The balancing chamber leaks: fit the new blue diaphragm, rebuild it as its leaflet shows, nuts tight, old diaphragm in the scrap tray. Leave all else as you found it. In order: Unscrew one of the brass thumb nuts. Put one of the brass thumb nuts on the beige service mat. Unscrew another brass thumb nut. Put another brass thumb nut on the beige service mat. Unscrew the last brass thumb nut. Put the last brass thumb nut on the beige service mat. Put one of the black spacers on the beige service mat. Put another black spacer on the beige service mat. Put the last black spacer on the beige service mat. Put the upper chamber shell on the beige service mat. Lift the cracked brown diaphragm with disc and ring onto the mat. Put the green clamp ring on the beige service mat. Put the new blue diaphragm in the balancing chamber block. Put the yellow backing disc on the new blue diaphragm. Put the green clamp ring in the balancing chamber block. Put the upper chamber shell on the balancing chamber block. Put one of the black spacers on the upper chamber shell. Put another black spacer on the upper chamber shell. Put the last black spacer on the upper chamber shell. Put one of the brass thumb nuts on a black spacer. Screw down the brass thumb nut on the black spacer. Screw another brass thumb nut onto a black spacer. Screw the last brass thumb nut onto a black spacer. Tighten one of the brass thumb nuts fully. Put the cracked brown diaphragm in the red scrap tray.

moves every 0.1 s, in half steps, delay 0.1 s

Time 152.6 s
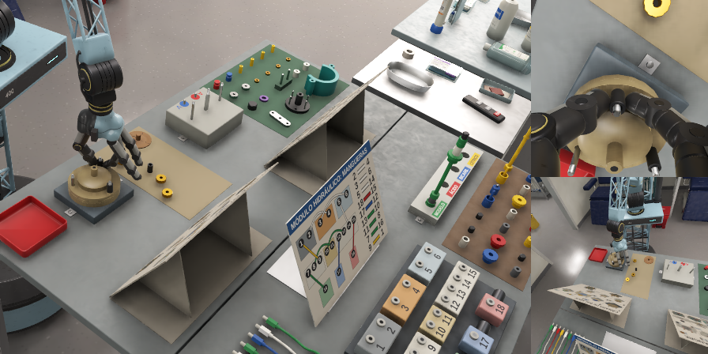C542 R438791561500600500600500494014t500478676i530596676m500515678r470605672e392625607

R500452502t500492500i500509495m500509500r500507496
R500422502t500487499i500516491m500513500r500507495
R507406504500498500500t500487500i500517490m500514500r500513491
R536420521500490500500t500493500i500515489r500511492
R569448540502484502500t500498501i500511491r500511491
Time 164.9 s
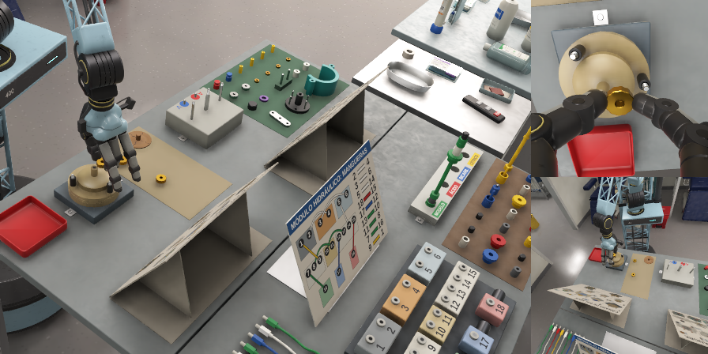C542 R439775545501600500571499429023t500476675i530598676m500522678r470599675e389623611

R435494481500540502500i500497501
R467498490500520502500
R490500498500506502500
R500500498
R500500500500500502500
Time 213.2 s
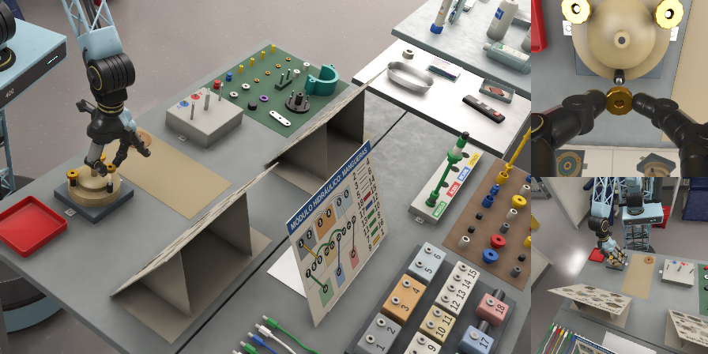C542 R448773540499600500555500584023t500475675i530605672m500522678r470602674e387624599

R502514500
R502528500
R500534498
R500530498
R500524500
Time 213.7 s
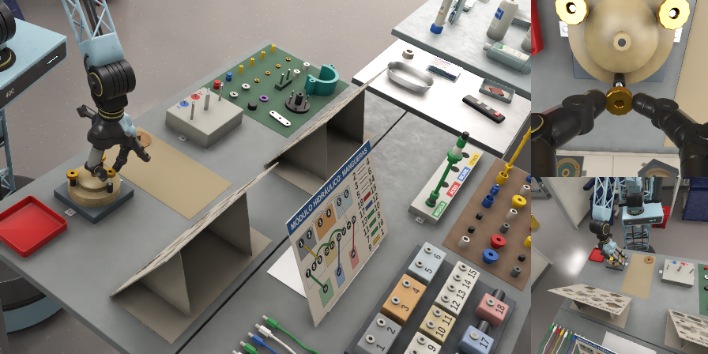C542 R448778540499600500555500583023t500475675i530605672m500522678r470602674e391626597

R500516500
R500512500
R500512500
R500508500
hold
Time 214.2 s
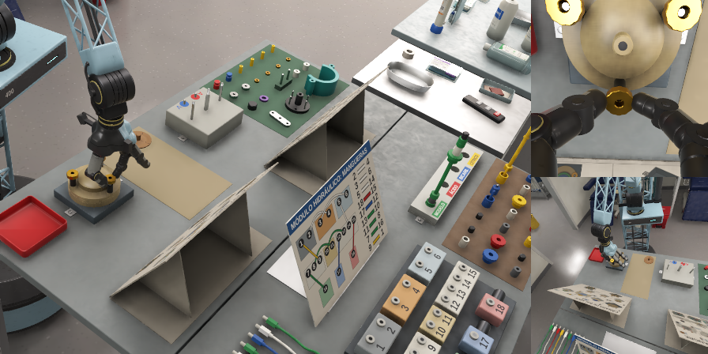C542 R448783540499600500555500583023t500475675i530605672m500522678r470602674e394628595

hold
R500502500t500514496i500502499m500478492r500505497
R500504500t500505499i500501500m500492498r500502499
Rt500499500m500500501r500501500
Rm500501500r500499501
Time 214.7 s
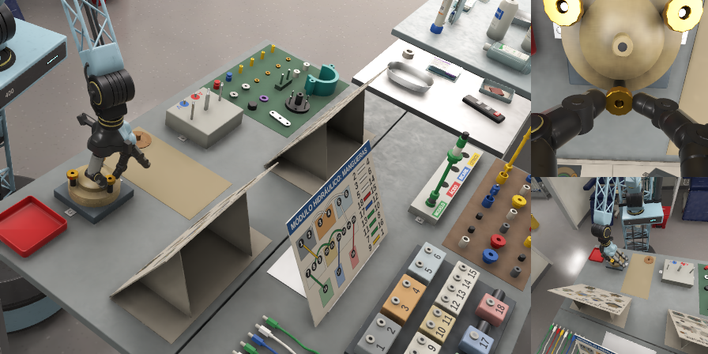C542 R448783540500600500555500583025t500475676i530606672m500522678r470604673e394628595

Rt500499500
R497504503m500500499
R494504525t500497500i500504497m500503500r500504498
R494504546t500493500i500509494m500507500r500509494
R498502553t500494499i500511492r500511493
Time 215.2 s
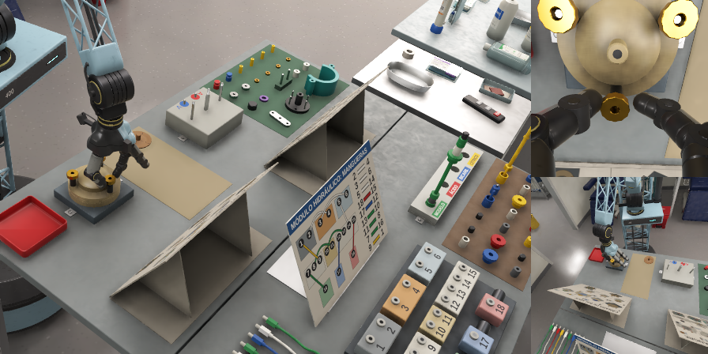C542 R447784543499600500555500583033t500469676i530605672m500525678r470603674e393628595

R508500547t500498499i500516488m500504500r500515489
R520500537r500514489
R531500526t500504499r500512490
R543500510t500505499i500505495e523508509
R549498493t500506499i500504496
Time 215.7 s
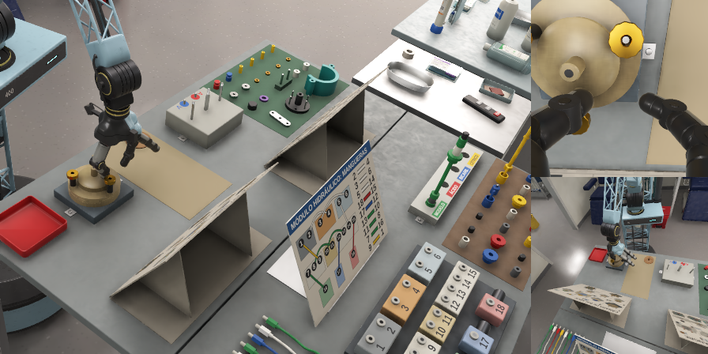C542 R450785553499600500556500583044t500463676i530621661m500530678r470622659e393627600

R547498474i500504496
R529500462t500498501i500505496r500501499
R512502458
R495502458t500493502i500505496
R479502465t500491503i500502498
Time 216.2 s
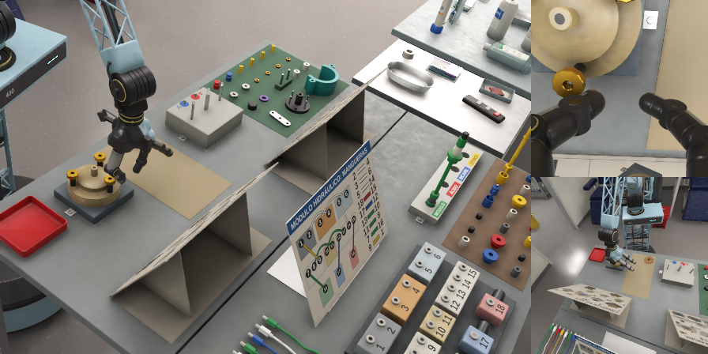C542 R459784547499600500555500583034t500474674i530623658m500530678r470624657e399630598

R465502474t500489503
R455502490t500489503i500501499
R449502507t500490502
R457502525
R472500533t500500501
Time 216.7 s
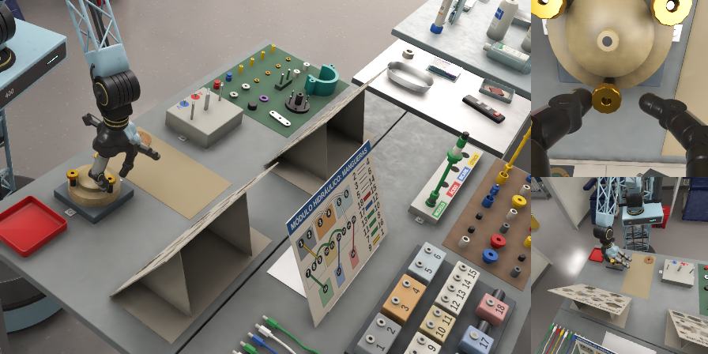C542 R450785543500600500555500584047t500460677i530623659m500530678r470624657e396629595

R488500536t500502500
R502500537t500504499
R517500533t500505499
R532500524t500507498
R541500507t500507498
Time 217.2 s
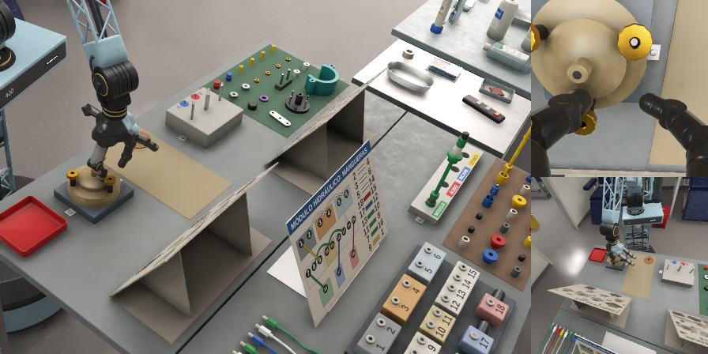C542 R449785552499600500556500583047t500460677i530623658m500530678r470624657e393626600

R549498493t500508498
R543500475
R529502464
R514502458t500496501
R497502458t500493502e510508484
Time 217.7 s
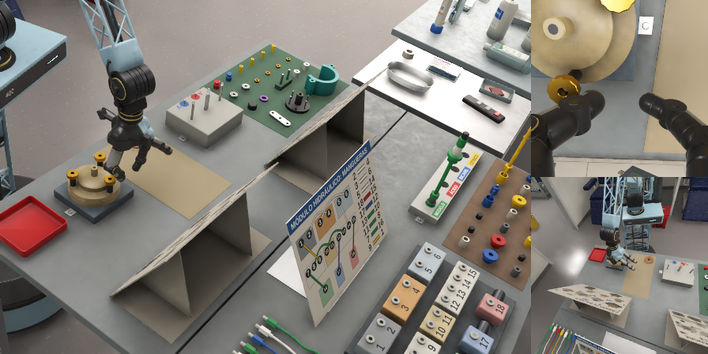C542 R458785549499600500555501583033t500474674i530623658m500530678r470624657e398629599

R480502463t500491503
R465502474t500489503
R454502487t500488503
R447504506t500490502
R455504525t500495501
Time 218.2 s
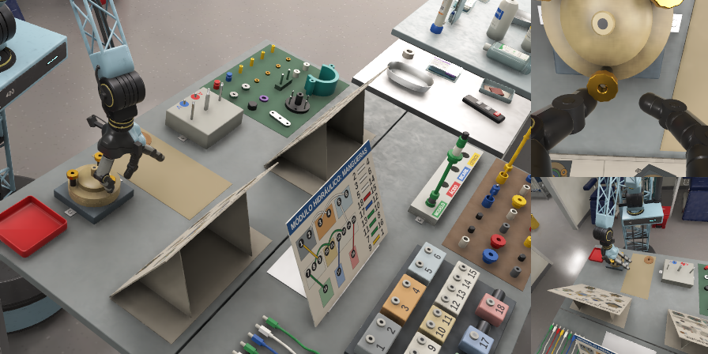C542 R452785542499600500554500584044t500463677i530623658m500530678r470624657e397629595

R472500533t500499500
R488500536t500502500
R502500537t500504499
R517500533t500506499
R530500523t500507499
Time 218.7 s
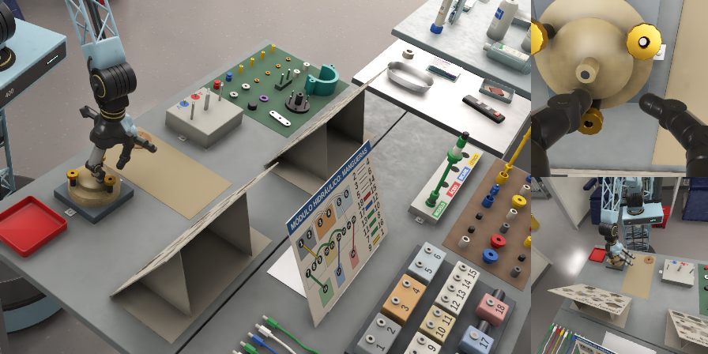C542 R448785551499600500555500583047t500460677i530623658m500530678r470624657e393626599

R541500507t500507498
R547500492t500506499
R543500475t500503499
R529502464t500499500
R512502458t500496501
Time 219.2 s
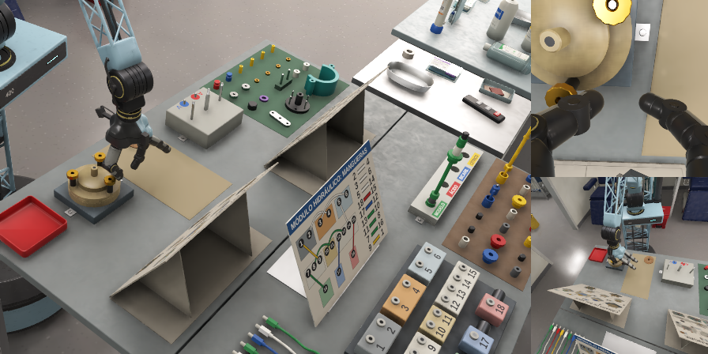C542 R457785551499600500556501583034t500473674i530623658m500530678r470624657e397629600

R498502456t500493502
R480502463t500490503
R465502474t500488503
R453504489t500488503
R447504506t500489502
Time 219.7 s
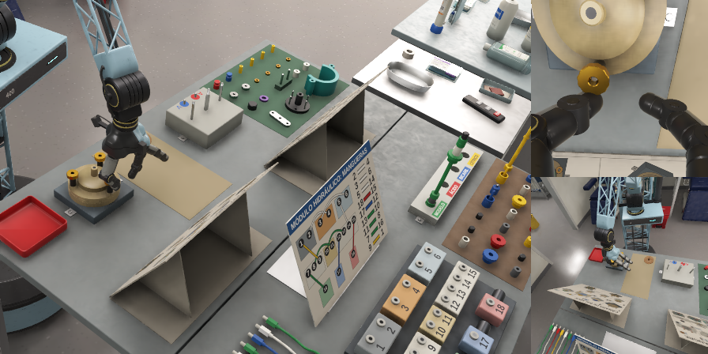C542 R455785542500600500554500584039t500468676i530623658m500530678r470624657e398630595

R455504525
R472500531t500499500
R485500519t500502500e494494517
Rt500504499
Rt500506499
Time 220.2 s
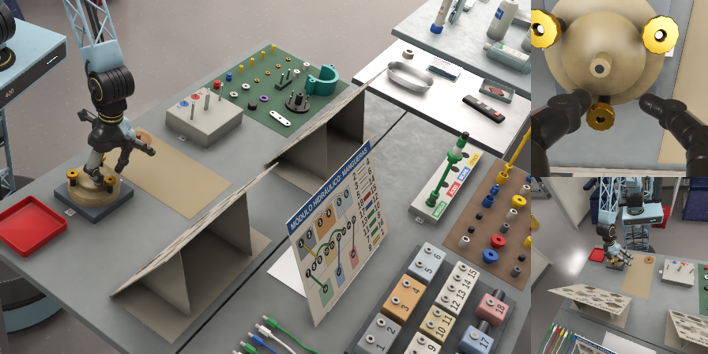C542 R447785546500600500555500584047t500460677i530623658m500530678r470624657e393627597

Rt500506499
R502500502t500507499
R504500517
R507500532t500507499
R519498535t500508499
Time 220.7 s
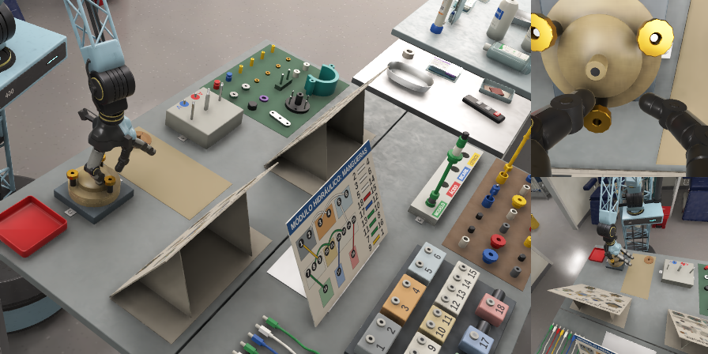C542 R447785548499600500555500583044t500463677i530623658m500530678r470624657e393627598

R533498526
R541500507t500506498
R545500492
R540502476t500499500
R528502465t500497501
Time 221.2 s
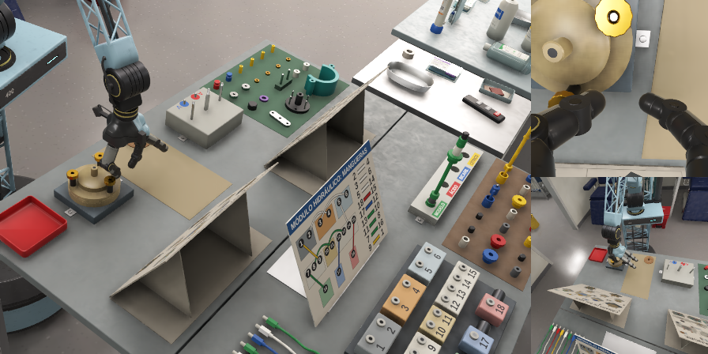C542 R456785552499600500556501583033t500474674i530623658m500530678r470624657e396628600

R513502460t500494502
R497502460t500492502
R479502465t500491502
R465502474t500489503
R455502490t500488503
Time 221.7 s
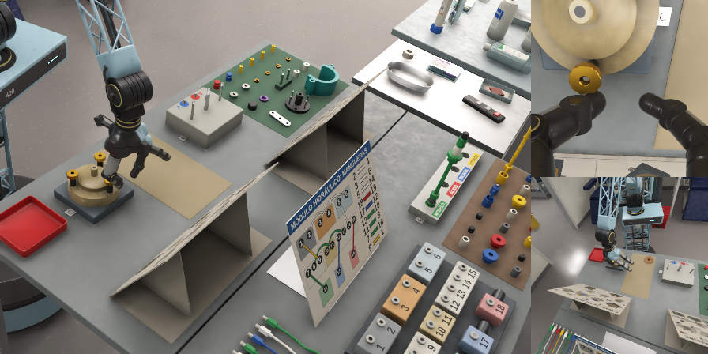C542 R457785543500600500555500584033t500474674i530623658m500530678r470624657e399630596

R449502509t500490502
R457502525t500496501
R472500533t500501500
R487502538
R502500537t500504499
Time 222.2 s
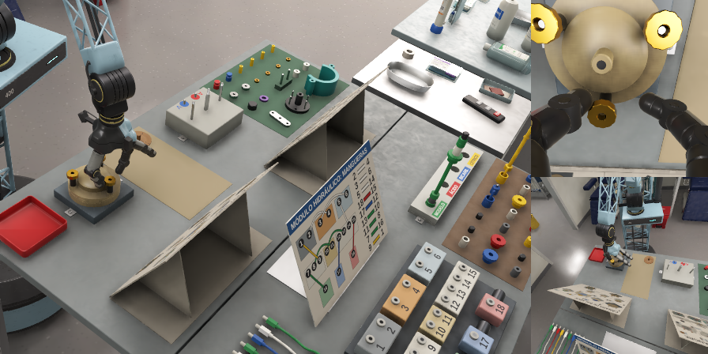C542 R447786546500600500555500584047t500460677i530623658m500530678r470624657e393627597

R519500533t500505499
R532500524t500507499
R541500509t500508498
R549498493t500509498
R547500472
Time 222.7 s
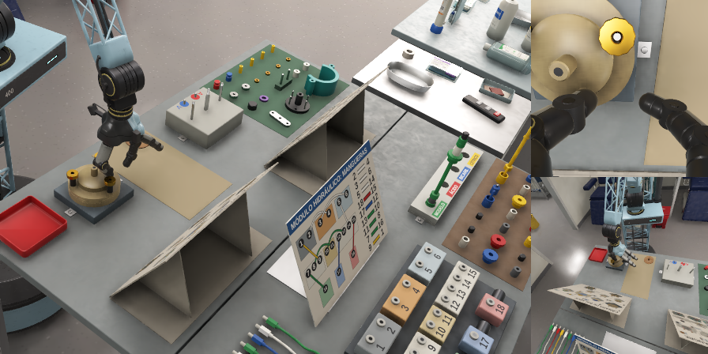C542 R452786554499600500556500583038t500469675i530623658m500530678r470624657e395627600

R532502460e526516485
R512502458t500496501
R497502458t500494502
R480502463t500492502
R464502469t500490503
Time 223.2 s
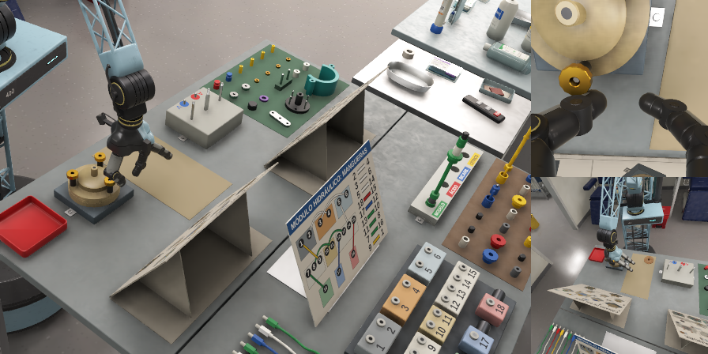C542 R458785545499600500555500584032t500475674i530623658m500530678r470624657e400630597

R448498478t500489503
R438498486t500489503
R456498494t500494501
Rt500500499
R500500498t500503499
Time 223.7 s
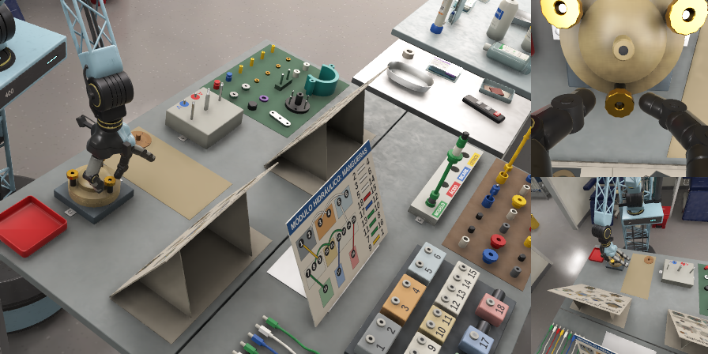C542 R448785540500600500555500584044t500463677i530623658m500530678r470624657e394629594

Rt500504499
Rm500498500
Rt500505500m500495500
R502502500t500505500
Rt500505500m500495500
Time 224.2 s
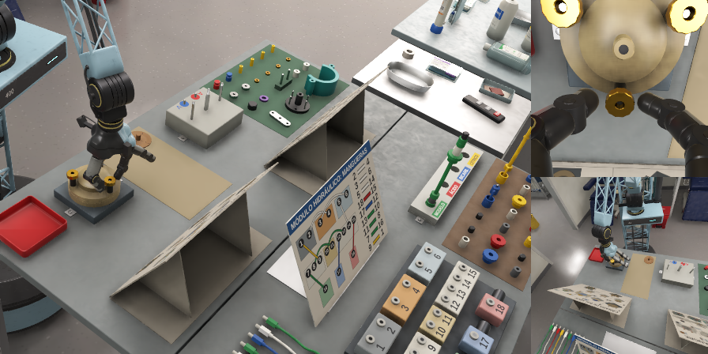C542 R448785540499600500555500583037t500468676i530623658m500528678r470624657e394629594

Rt500505500m500495500
Rt500505500m500495500
R500500500500504500500t500505500m500495500
R500500500500530500500t500505500m500501500
R498500500500560500500t500513495i500499500m500480492r500497503
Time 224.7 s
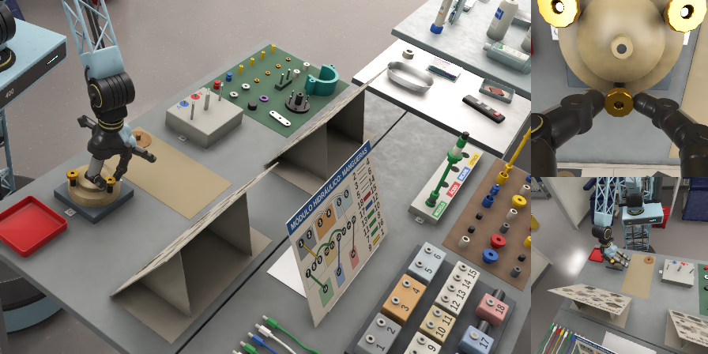C542 R448785540499600500558500581027t500473676i530623658m500523679r470624657e395629594

R500500500500574500500t500526489i500496503m500460480r500493506
R500500500500574500500t500535481i500493506m500446466e519504523
R500498498500574500500t500534482i500493505m500448467r500492506
R500498500500574500500t500535482i500495504m500448467r500492506
R500498500500574500500i500495503r500492506
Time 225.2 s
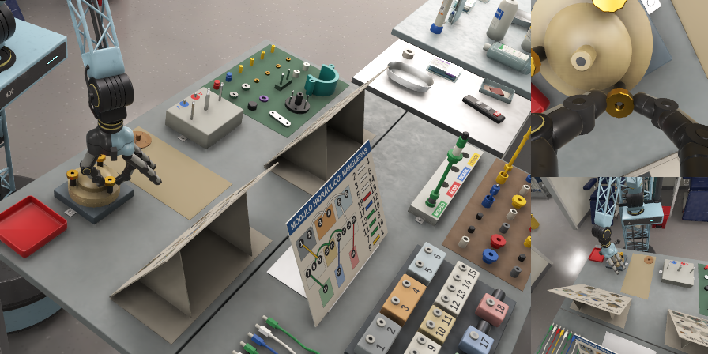C542 R448786540500600501596500527022t500476675i530613667m500522678r470616664e399630599

R500498500500574500500i500493504r500492505
R500498500500574500500i500495503r500492505e520506527
R500498500500570500500i500493504r500492505
R500498500500544500500i500493504r500492505
hold
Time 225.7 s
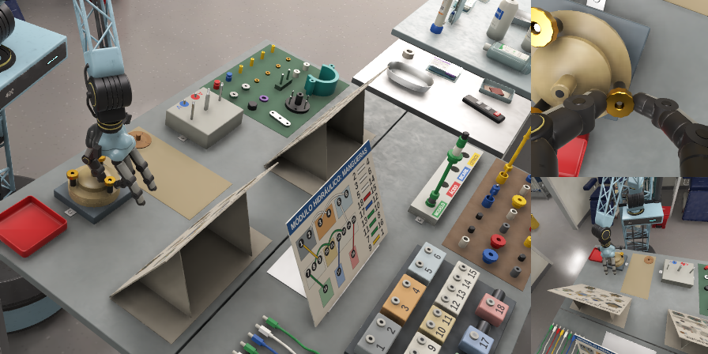C542 R448786540500600501593500463022t500476675i530605672m500522678r470604672e404631605

R500498500500504502500i500495502
R500498500
Ri500497501r500499500
R500498500500506500500i500496502
R500498500500528500500
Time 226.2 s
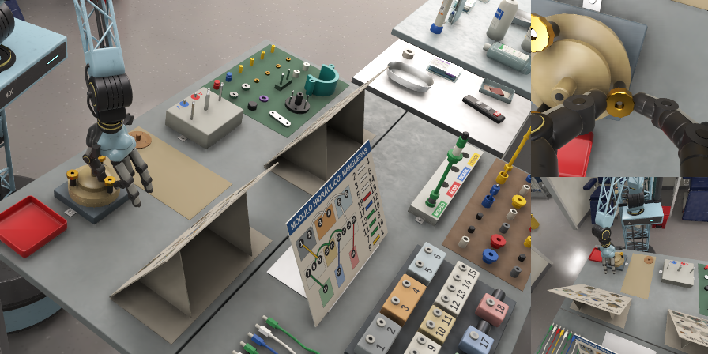C542 R448786540500600501592500461022t500476675i530598675m500522678r470599675e404631605

R500498500500550500500r500497501
R500498500500560500500
R498498498500558500500
R497498495500538500500r500498501
hold
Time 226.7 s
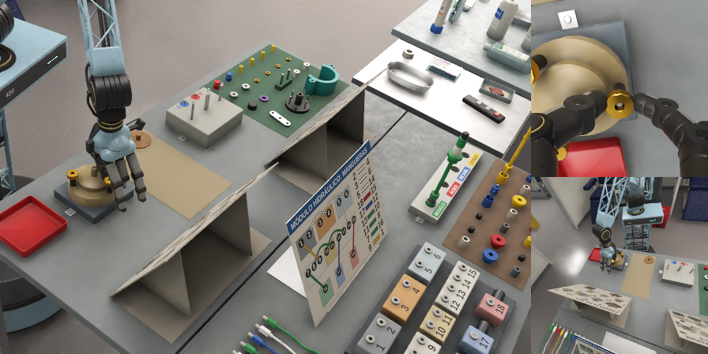C542 R448785540501600501568500427022t500476675i530595677m500522678r470596676e407632609

hold
R498500498500526502500
R498498498500550502500e521510523
R498498498500560500500
R495500497500558500500
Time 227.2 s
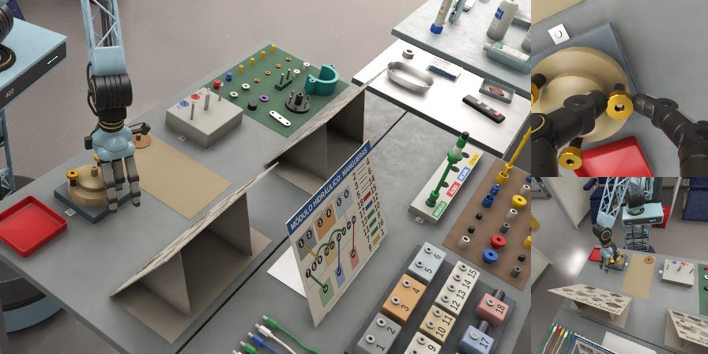C542 R449785541500600500548500412022t500477675i530594677m500521678r470595676e409633611

R491500496500538500500
hold
hold
R487498495502502502500t500526488m500459478
R487496495t500509497m500485495
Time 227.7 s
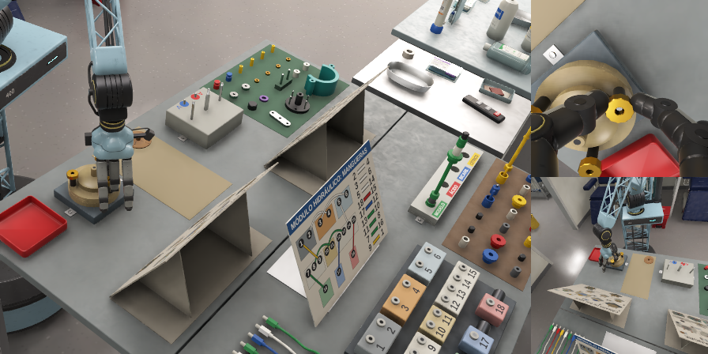C542 R450785541501600500528500404020t500478675i530594677m500521677r470595676e412635614

Rt500499500m500499500
Rm500501500
Rt500500499
R496496499t500501499m500500499
R498476500t500500499m500501499
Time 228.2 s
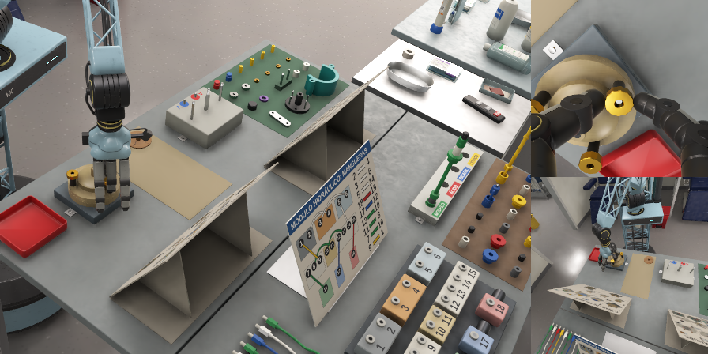C542 R448785540501600500527500404027t500474675i530594677m500524678r470595676e411634614

R498454502500494500500t500495499i500510495m500506499r500510495
R493450513500472500500t500493500i500517491m500507500r500517491
R489460522500446500500t500494501i500523486r500520488e449470509
R485476529500428502500t500497501i500519487m500502500r500516489
R482488533500420502500i500512491r500513490
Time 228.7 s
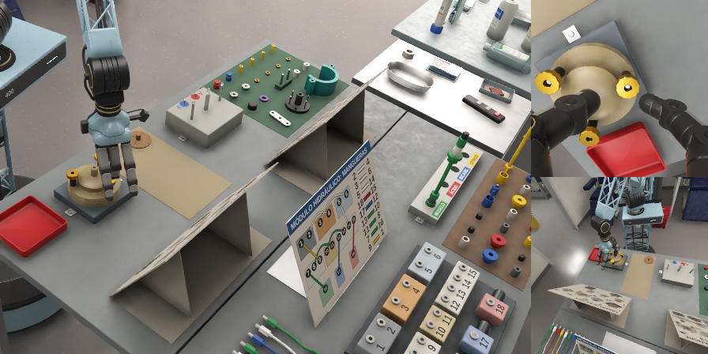C542 R446775543501600500553500415039t500468675i530614666m500530678r470612667e402629616

R482496535500418500500i500507494r500509492
R482496533500420500500i500504496r500506495
R482496533500420502500
R484496533500420502500i500504496
R482498533502420500500
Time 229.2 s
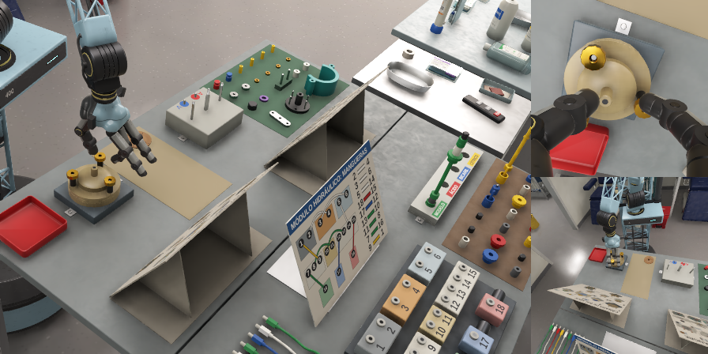C542 R442773552500600500597500475040t500467675i530620661m500530678r470624657e389623614

R482500535502420500500i500505496
R482502533500420500500i500505496
R485508531500426500500r500501499
R489526520500450500500i500501499
R494544509500476502500i500501499e536512496
